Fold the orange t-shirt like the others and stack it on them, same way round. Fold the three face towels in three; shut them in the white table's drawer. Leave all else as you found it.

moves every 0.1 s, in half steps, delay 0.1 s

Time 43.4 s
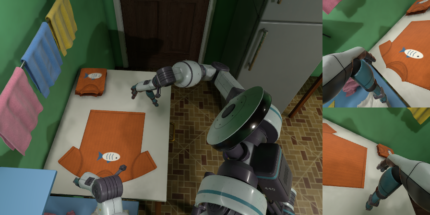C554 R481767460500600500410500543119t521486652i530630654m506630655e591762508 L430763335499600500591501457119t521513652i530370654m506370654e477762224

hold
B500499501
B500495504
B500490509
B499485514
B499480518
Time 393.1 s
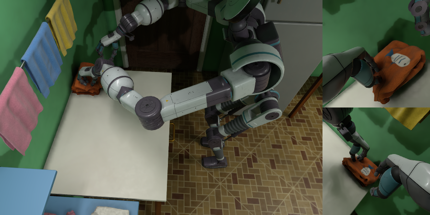C554 R421761545478597494407477471045t521525653i530591655m506591655e543708633 L392776504483598505594517472016t522461653i530425655m506424654e490711399

L484500496
L486502495t499499500
L491500496
L493500498
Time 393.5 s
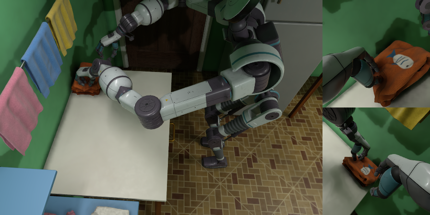C554 R421761545478597494407477471045t521525653i530591655m506591655e543708633 L389776503484599505594517472016t522461653i530425655m506424654e490711400

Lt499499500
Lt499499500
hold
Lt500498500
L499496498
L499486498
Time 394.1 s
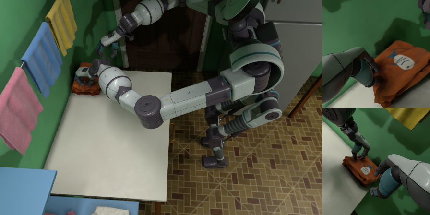C554 R421761545478597494407477471045t521525653i530591655m506591655e543708633 L388776503483598505594517472015t521460653i530425655m506424654e490710400

L500470500
L500458500t500501500
L507452496
L521454484e501468473
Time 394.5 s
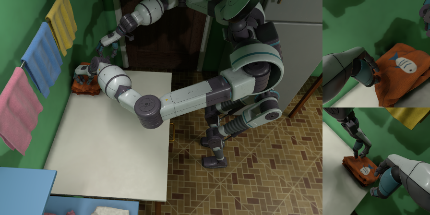C554 R421761545478597494407477471045t521525653i530591655m506591655e543708633 L388770503483598505594518472014t521459653i530425655m506424654e490707398

L534460472e506470459
L541468466e512480451
L544476463499498498500
L544478463
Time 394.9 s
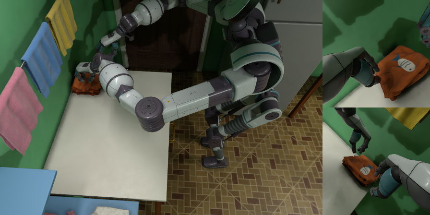C554 R421761545478597493407477471045t521525653i530591655m506591655e543708633 L394762498483598505594518472015t521460653i530425655m506424654e492703391

L544482461499500498500
L544482461
L543482458503502495500
L543482458506504492500
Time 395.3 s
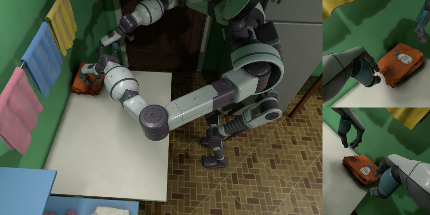C554 R421761545478597493407477471045t521525653i530591655m506591655e543708633 L404758490483598505594518472015t521460653i530425655m506424654e496702380

L541484458510506491500e532488440
L539488459512506491500e533488444
L531490463511506489500
L523494471508504492500
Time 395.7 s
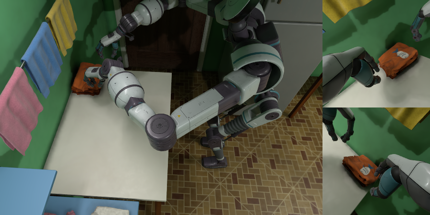C554 R421761545478597493407477471045t521525653i530591655m506591655e543708633 L412755482488599511594515470015t521460653i530425655m506424654e503700367

L516498481507504494500
L508498492
hold
hold
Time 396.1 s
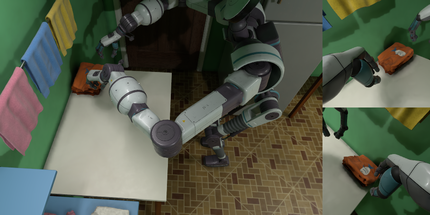C554 R421761545478597494407477471045t521525653i530591655m506591655e543708633 L416754477492598516594513468015t521460653i530425655m506424654e507700361

hold
B497499500
B486494498
B472487496
B460482495
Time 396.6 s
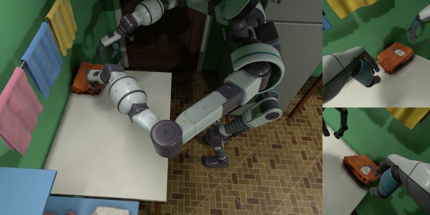C554 R422762546479598494407478471045t521525653i530591655m506591655e545708634 L417754478493598517594512468015t521460653i530425655m506424654e509699362

B457480495
B463483496
B477489497
hold
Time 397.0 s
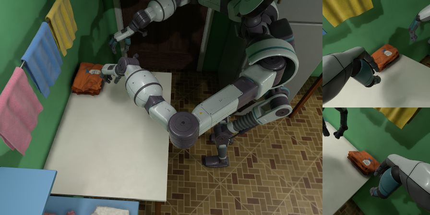C554 R442760556478597494407477472045t521525653i530591655m506591655e564708642 L437752489492598516593513467015t521460653i530425655m506424654e524699371

hold
hold
hold
hold
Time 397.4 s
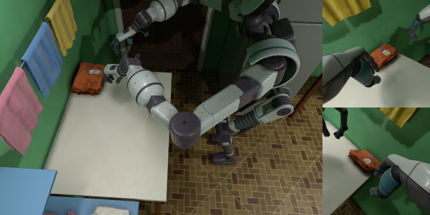C554 R442762556479598494406478472045t521525653i530591655m506591655e566708642 L436755488493598517593512467015t521460653i530425655m506424654e525700371

hold
hold
hold
hold
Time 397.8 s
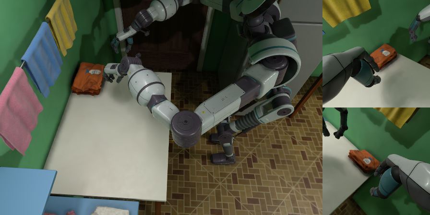C554 R443761557478597494407477473045t521525653i530591655m506591655e566708643 L437753489493598516593513466015t521460653i530425655m506424654e525700371

hold
L505494497500496506500t501501500i500499500
L508490490501494512500t501504500i500495500m500496501
L510486483503490520500t500508500i500492500m500492501
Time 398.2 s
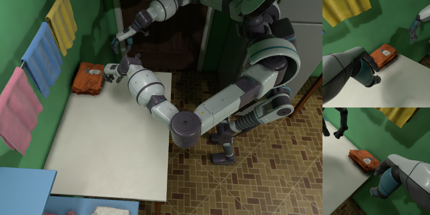C554 R443761557478597494407477473045t521525653i530591655m506591655e566708643 L438753489490598516594515468016t521460653i530424655m506424654e527700370

L511482480503488526500t500510500i500490500m500490500
L515478479504486532500t500511500i500489500m500489500
L515476479505486534500t500511500i500489500m500489500
L515478479505486534500t500511500i500489500m500489500e528530474
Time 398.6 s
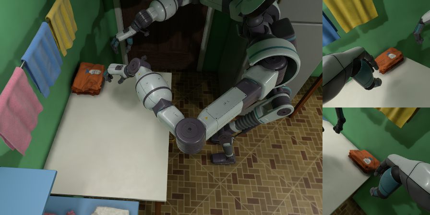C554 R443761557478597494407477473045t521525653i530591655m506591655e566708643 L439748484469594518591534477040t521472654i530412655m506412655e532706364

L514478482505488536500t500510500i500491500m500491500e525530479
L510478483504490538500e526534481
L510480485504494538500e527540485
L509480487504496538500e527538485
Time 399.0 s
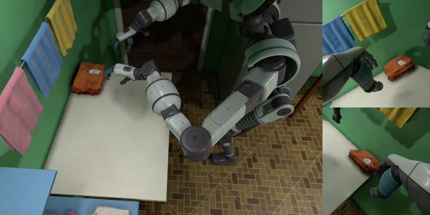C554 R443761557478597494407477473045t521525653i530591655m506591655e566708643 L441744481448584517583554485060t521482654i530402655m506401655e536710360

L510482489502498539500e524538489
L506480490502498539500e523538492
L506482490502500539500e523538492
L506484490504500538500e521536494
